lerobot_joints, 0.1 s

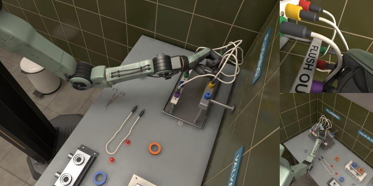R joints 5 30 79 26 -30 -91, 898 -40 1072, 83 -44 -34, 53 82 22, 0, tips 16 44 127, 25 68 130, 8 54 76, -13 52 68. Torso joints 679. Base. Camera 520 -585 1770, 4 55 -83, 100 -7 0
{"j1.pos": 4.8, "j2.pos": 30.2, "j3.pos": 79.3, "j4.pos": 25.7, "j5.pos": -30.5, "j6.pos": -91.3, "grip.pos": 0, "thumb_x.pos": 16.3, "thumb_y.pos": 43.7, "thumb_z.pos": 126.7, "index_x.pos": 24.6, "index_y.pos": 68.4, "index_z.pos": 130.2, "middle_x.pos": 8.4, "middle_y.pos": 54.2, "middle_z.pos": 76.0, "ring_x.pos": -13.4, "ring_y.pos": 52.0, "ring_z.pos": 67.8, "t1.pos": 678.8, "forward.pos": 0.0, "left.pos": 0.0, "turn_left.pos": 0.0}

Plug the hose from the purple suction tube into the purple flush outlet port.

{"j1.pos": 5.5, "j2.pos": 30.1, "j3.pos": 76.8, "j4.pos": 27.8, "j5.pos": -29.7, "j6.pos": -94.3, "grip.pos": 0, "thumb_x.pos": 26.5, "thumb_y.pos": 70.4, "thumb_z.pos": 109.7, "index_x.pos": 30.8, "index_y.pos": 39.3, "index_z.pos": 110.2, "middle_x.pos": 8.4, "middle_y.pos": 54.3, "middle_z.pos": 76.0, "ring_x.pos": -13.3, "ring_y.pos": 52.1, "ring_z.pos": 67.8, "t1.pos": 677.7, "forward.pos": 0.0, "left.pos": 0.0, "turn_left.pos": 0.0}
